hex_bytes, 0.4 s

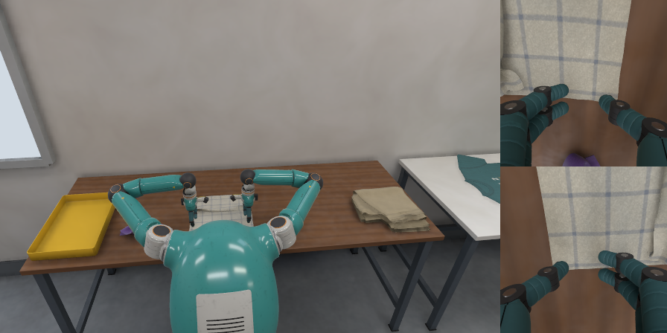R -10 1028 1224, -1 100 4, -10 -4 99, 34, tips 0 -26 146, 12 25 146, -12 25 147. L -275 1027 1195, -1 100 5, 11 5 -99, 34, tips 0 27 146, 12 -25 147, -12 -25 147. Base. Camera 1877, 0 52 85, 100 0 0

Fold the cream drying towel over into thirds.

80C6EC8CD816805800BCA8008008008008008008008008007FA9088E37D480A801BA8800800800800800800800800800800800800
